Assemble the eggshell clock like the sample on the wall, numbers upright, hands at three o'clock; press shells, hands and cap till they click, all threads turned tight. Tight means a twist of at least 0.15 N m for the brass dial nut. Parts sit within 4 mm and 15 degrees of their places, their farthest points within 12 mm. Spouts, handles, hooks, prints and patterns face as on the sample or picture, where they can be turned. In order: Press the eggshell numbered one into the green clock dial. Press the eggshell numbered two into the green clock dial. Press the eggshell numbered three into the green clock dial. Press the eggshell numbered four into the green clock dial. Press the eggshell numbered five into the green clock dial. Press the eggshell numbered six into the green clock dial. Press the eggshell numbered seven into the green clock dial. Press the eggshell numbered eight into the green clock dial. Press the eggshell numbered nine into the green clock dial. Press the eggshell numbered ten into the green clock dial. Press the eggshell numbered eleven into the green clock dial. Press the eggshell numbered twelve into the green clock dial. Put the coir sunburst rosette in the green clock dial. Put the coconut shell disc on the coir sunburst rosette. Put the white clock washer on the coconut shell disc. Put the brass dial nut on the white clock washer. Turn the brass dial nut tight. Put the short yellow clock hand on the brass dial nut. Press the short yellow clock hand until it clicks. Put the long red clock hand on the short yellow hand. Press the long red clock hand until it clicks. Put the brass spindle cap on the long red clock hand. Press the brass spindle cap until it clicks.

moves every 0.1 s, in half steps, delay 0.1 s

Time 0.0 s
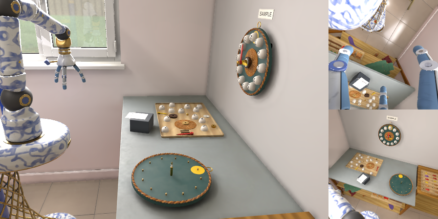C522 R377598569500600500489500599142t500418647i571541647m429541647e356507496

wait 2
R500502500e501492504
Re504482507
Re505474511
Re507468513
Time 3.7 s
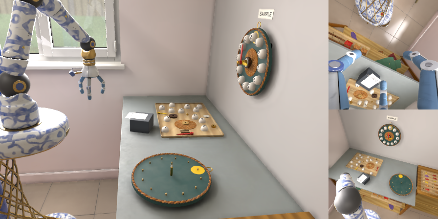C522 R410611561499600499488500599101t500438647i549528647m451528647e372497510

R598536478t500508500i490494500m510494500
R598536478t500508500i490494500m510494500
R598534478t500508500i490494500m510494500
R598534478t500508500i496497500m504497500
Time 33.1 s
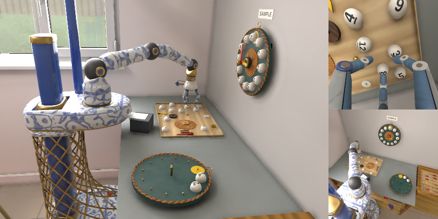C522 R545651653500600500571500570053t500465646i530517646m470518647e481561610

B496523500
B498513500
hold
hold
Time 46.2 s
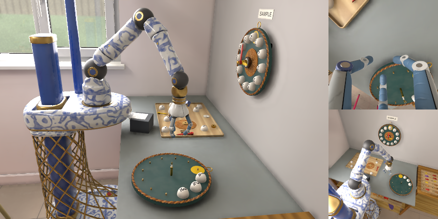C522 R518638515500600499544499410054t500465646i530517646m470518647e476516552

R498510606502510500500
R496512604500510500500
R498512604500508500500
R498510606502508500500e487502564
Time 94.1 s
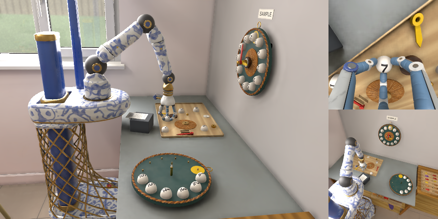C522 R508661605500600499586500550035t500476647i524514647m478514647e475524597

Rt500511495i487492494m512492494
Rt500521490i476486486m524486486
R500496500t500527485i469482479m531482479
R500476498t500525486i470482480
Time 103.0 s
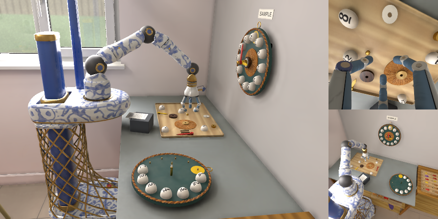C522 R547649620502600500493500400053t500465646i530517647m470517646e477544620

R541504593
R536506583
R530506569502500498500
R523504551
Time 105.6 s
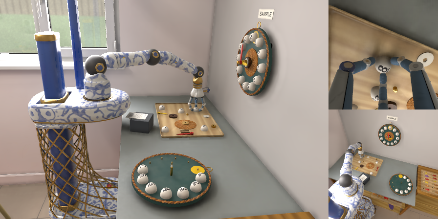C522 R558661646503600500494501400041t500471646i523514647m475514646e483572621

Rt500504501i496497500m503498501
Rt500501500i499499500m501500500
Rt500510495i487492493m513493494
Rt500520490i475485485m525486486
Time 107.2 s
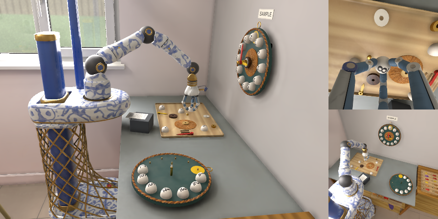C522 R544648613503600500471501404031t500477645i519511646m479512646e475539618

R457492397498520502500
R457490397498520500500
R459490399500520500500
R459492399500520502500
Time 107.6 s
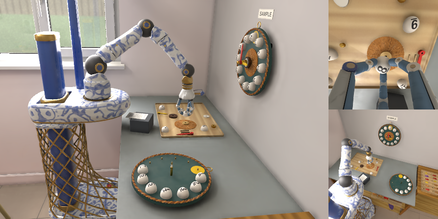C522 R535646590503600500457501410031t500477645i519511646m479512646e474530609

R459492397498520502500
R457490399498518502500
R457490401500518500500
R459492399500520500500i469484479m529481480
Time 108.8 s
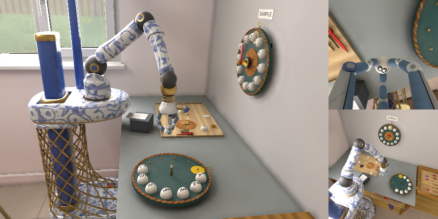C522 R505641520502600498421501439031t500476646i519511646m478512646e476521571

R459492399500520500500
R457492401498518500500
R457492399498518500500
R461492407498520500500
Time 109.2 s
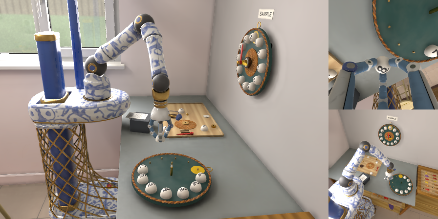C522 R495639498501600498413500452031t500476646i519511646m478512646e476524557

R466492417498520500500
R472494435498520498500
R481496456498520498500
R489496476500514500500
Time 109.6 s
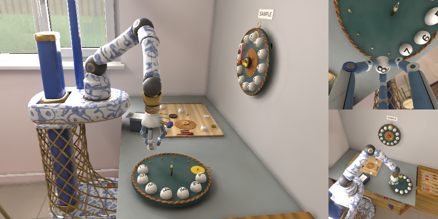C522 R489638482501600497407500464031t500476646i519511646m478512646e476527549

R496498490500506500500
hold
hold
hold
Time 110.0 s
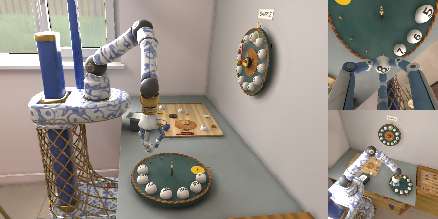C522 R487637479502600497405501470031t500476646i519511646m478512646e476528547

R500516500
R500536498500502500500
R500550498500504500500
R500552498500504500500
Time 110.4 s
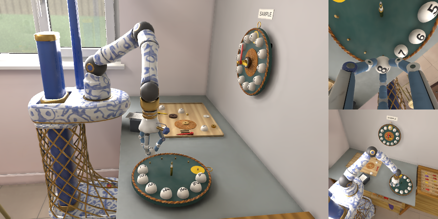C522 R487644479501600497404500472031t500476646i519511646m478512646e477532545

R500542500t500518492i476488486m523486486
R500530500498502500500t500520491i474486484m526484484
R500520500t500516493i478489488m521487488
R500516500
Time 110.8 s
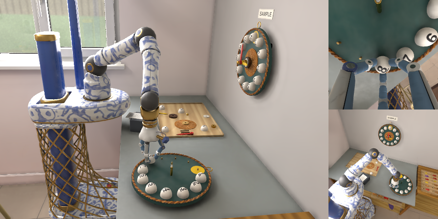C522 R487652479501600497404500473031t500476646i519511646m478512646e479536543

R500516500
R500516500
R500516500
R500520500t500519491i475487485m525485485
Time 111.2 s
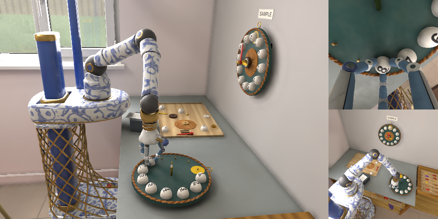C522 R487654478501600496404500473032t500476646i519511646m478512645e479538542

R500526502t500522489i472484482m527485484
R500530502t500524487i470482479m530484481
Rt500524488m530484482
R500528502
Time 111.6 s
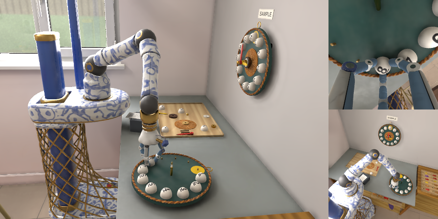C522 R487655478502600496404501473031t500476645i519511645m478512644e479538541

hold
hold
R500518502502500502500t500512495i484490492m516491493
R500510502t500499500i499500500m501500500
R500504502i500501500m499500500
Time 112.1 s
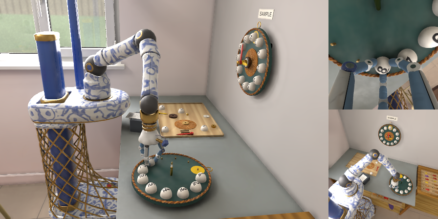C522 R487655478501600497404500473032t500476645i519511645m478512644e479538541

R500496502t500499500i501501500m499500500
R502476502t500499500i501501500m499500500e500488512
R504454506t500498500i501501500m498501500e497476522
R521448527500496500500t500494501i508504501m495503501e497468538
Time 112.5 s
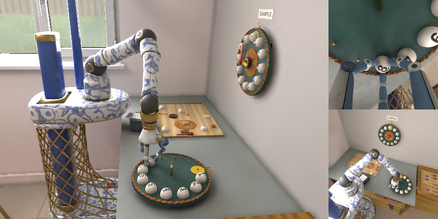C522 R487651479501600497404500473036t500474645i521513646m477513645e479535544

R539454555502490500500t500493501m495504501e501468554
R552474571500488502500t500494501i507504500m495503501
R560492578500488502500i504502500m497502501
R562502580502488500500
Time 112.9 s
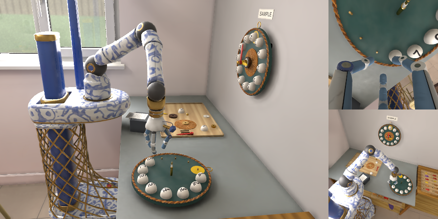C522 R497643491501600497406500466050t500467646i529517646m471516646e480530557

R562506582502488500500
R560508582502488500500t500499500
R560510582500488500500
R560508580500488502500
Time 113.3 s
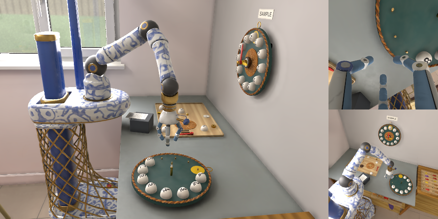C522 R509644507501600498409500459053t500466646i530517646m470517646e482530566

R560508582502488502500
R560508580502488500500
R560508580502488500500
R562508580502488500500
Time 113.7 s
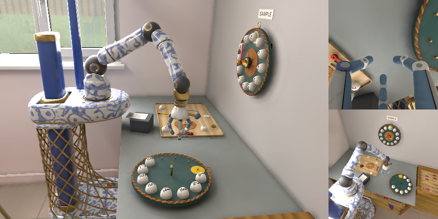C522 R522646525500600498413499451053t500465646i530517646m470517646e484532578

R562508580500488498500
R560510580500488498500
R560508582502488500500
R560508582502488500500
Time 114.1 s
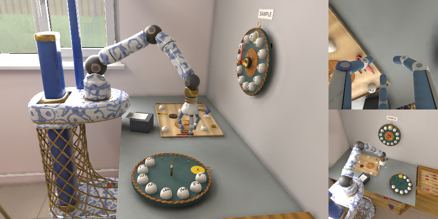C522 R536648543500600498418499443053t500465646i530517646m470517646e486537587

R560508580500488500500
R560508580502488500500
R560508578502488500500
R554508571502488498500
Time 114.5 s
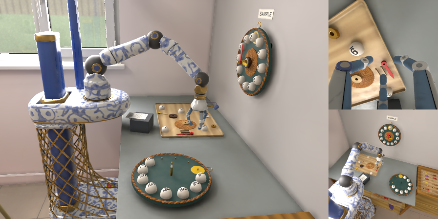C522 R552650563499600499425499434053t500465646i530517646m470517646e489547595

R544508563502488498500
R531506543502488500500
R521502525500488500500
R510500512
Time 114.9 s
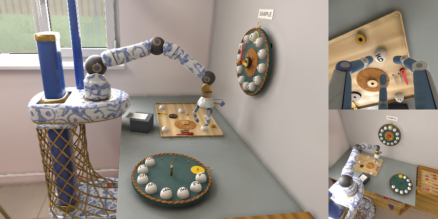C522 R561651575499600499431499428053t500465646i530517646m470517646e491554597

hold
hold
hold
R500524498
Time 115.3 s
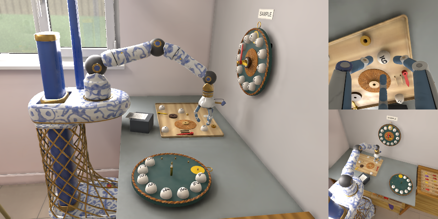C522 R561651576499600499432499426053t500465646i530517646m470517646e491554597

R500546496
R500546496
R498534498
R498518500
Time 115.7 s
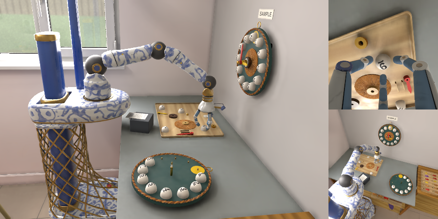C522 R561659576499600499432499426053t500465646i530517646m470517646e492559596

R500504500
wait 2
Rt500502500i498499500m502499500
Rt500504500i496498500m504498500
hold
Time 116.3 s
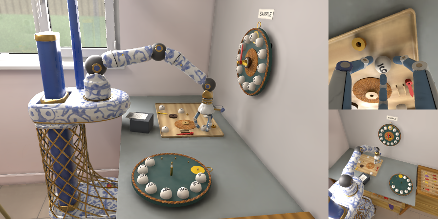C522 R561661576500600499432499426051t500466646i529517646m471517646e493560596

Rt500504500i496498500m504498500
Rt500504500i496498500m504498500
Rt500504500
Rt500504500i497498500m504498500
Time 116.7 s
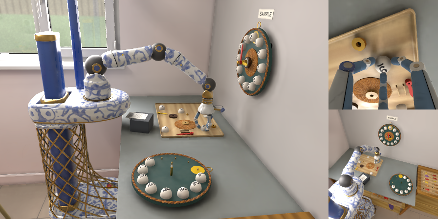C522 R561661576500600499432499426041t500471646i524514646m476514646e492560596

Rt500504500i497498500m504498500
Rt500504500i497498500
Rt500499500i500499500m500499500
Rt500509496i488493494m512492494
Rt500519491i476486486m524485486
R500498500t500526487i469483480m532482479
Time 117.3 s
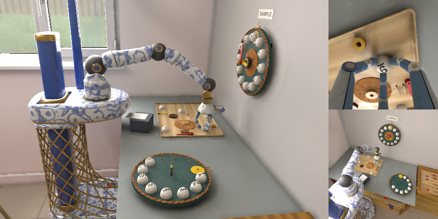C522 R561661576500600499432499426033t500475646i521512646m479512646e492560596

R500480500i471483481
R498462496500498500500e492476506
R485450480500484500500e488458502
R475448465502470500500m530484480e486444490
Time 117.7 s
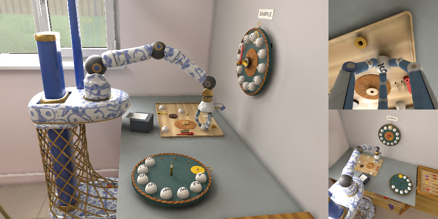C522 R561656575500600499434499425030t500476645i519512645m480511645e491554597

R465462447500456500500
R456480437500444500500
R454488433500436500500
R454488429500430500500
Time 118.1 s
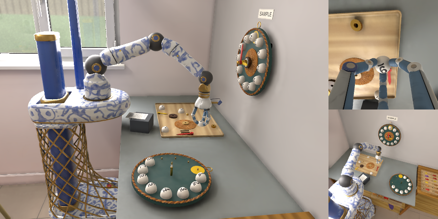C522 R554649565500600500460500408030t500476645i519512645m480511645e489545592

R454488431498430502500
R454488431498430502500
R452488431500428500500
R452488431500428500500
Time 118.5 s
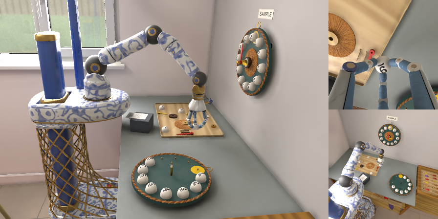C522 R543646549500600499512499401030t500476645i519512645m480511645e486535582

R454488431500428502500
R454490431500430502500
R454490431500430500500i473482482m531484480
R452488431500428500500
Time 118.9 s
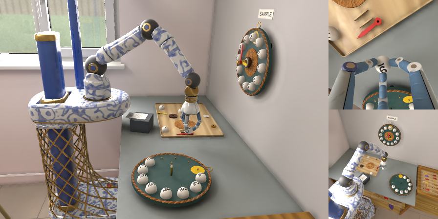C522 R533644534500600500562500422030t500476645i519512645m480511645e481528568

R454488431498428500500
R454488431498430500500
R452488433500430502500
R454488431500430502500
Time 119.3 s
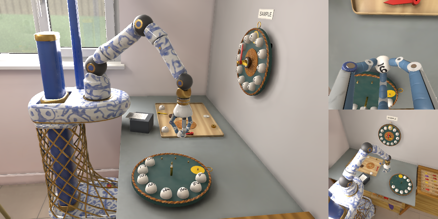C522 R522642519500600500594499466030t500476645i520511645m480511645e475523555

R454490431500430500500
R454488431500428500500
R454488431498430502500
R454488431498430502500
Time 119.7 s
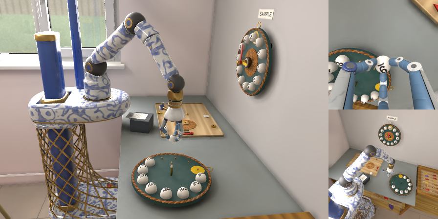C522 R512639504500600500598500520030t500476645i520511645m480511645e466521542

R458490439500434500500
R465492449500440500500
R475494463500452500500
R483496478500464500500
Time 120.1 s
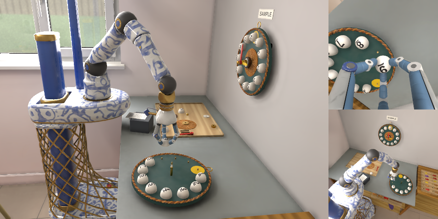C522 R502637490500600500576500565030t500476645i520511645m480511645e458520532

R492498490500478500500
hold
R500500500t500519491i478487488m524487486
Rt500517493i481488490m521489489
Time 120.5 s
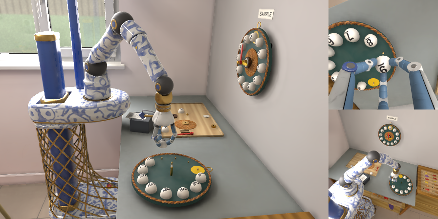C522 R500637487500600500563500577030t500476645i520511645m480511645e456520530

R500502500
R500518500500498500500i480488489m521488488
R498536500e516518496
R498550500500498500500e520524491
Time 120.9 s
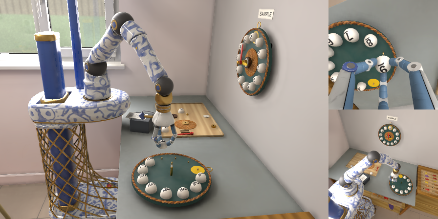C522 R500639487500600500563500578031t500476646i520511645m480512646e456521529

R500554502500496500500
R500544500498496500500t500518491i479487488m523488487
R500530500t500517492i480488489m522488488
R500522502500498500500
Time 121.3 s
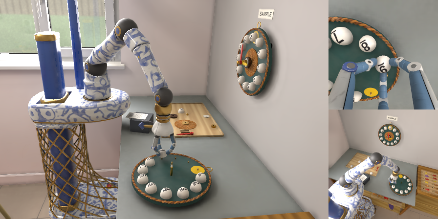C522 R500650487499600500561501579031t500476646i520511645m480512646e461528526

R500516500
R500516498
R500516500
R500516500
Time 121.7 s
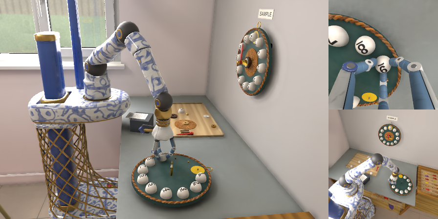C522 R500654487499600500560500580031t500476645i520512645m480512646e462530525

R500520500t500519491i477486487m524486486
R500526500t500521490i473484484m527484483
R500532500500500500500t500523488i470483481m529483480
hold
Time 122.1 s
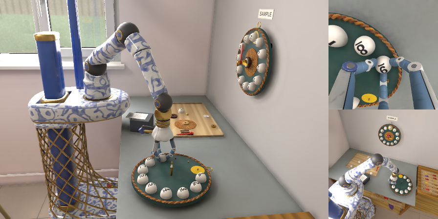C522 R500655487500600499560501580031t500477645i521512645m481512645e462531525

hold
hold
R500520500t500517492i477487487m523486487
R500510500t500506498i491495497m508495497
R500504500t500499500i500500501m500500501
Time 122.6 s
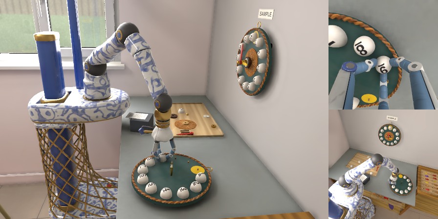C522 R500655487500600499560501580031t500477644i521512645m481512645e462531525

R500496500t500499500i501500500m499501500
R500476500t500499500i501501500m499501500
R500454508500502500500t500498500i501501500m499501500
R499448540500514500500t500494500i505503500m494503500
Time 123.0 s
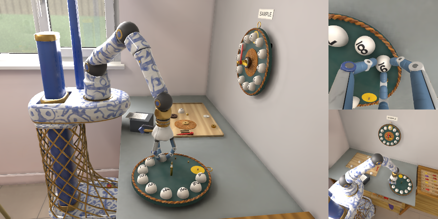C522 R500652487500600500560501580034t500475645i522513645m479513645e461529526

R498454574500526500500t500493501i507504501m493504501
R499470594500532500500t500493501m493503501
R499486604502532500500i504502501
R499492608502532502500t500497501
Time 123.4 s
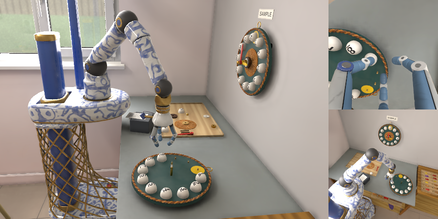C522 R500643501500600499573501569048t500468646i528516646m473517646e460518537

R501492608502534502500
R501492606502532500500m499501500
R499492608502532500500
R497492608502532500500i501501500
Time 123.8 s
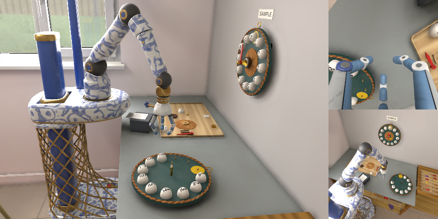C522 R500641525500600499588500548052t500465646i529517646m471517646e461512551

R499494606502532500500
R499494606502532502500
R501492608500532502500
R501494608500532500500
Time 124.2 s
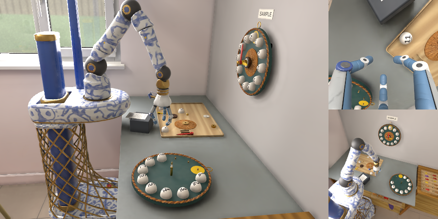C522 R500639552500600499598500522054t500465646i530518646m470518646e460507571

R499496606502532500500
R499498606502532500500
R499500606502532500500
R499502608502534500500
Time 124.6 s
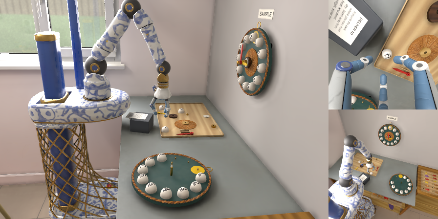C522 R500638576500600499600500497054t500465646i530518646m470518646e458506585

R499504606502534500500
R499510606502532500500
R499516604502532500500e494520572
R499520606502532500500e494526576
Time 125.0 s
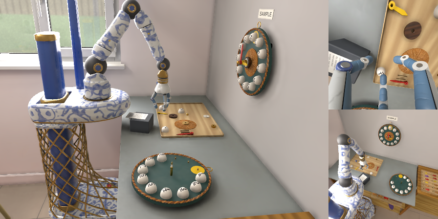C522 R500640599500600499596500472054t500465646i530518646m470518646e456509601

R499522606500532500500e494528570
R499524604500532500500e492530568
R499524604502532500500
R499522604502532500500
